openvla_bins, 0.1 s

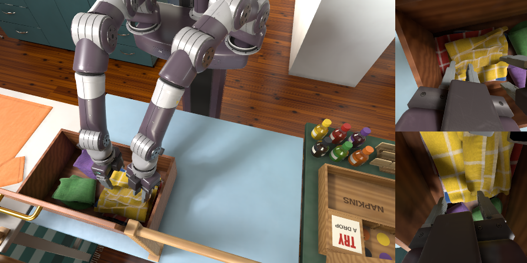R -292 154 845, -3 60 80, -27 76 -59, 75. L -183 204 778, -21 74 64, -80 -51 33, 28. Base. Camera 1657, 1 -55 -84

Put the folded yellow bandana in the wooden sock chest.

128 127 127 128 128 128 203 128 126 128 130 129 127 77 128 128 128
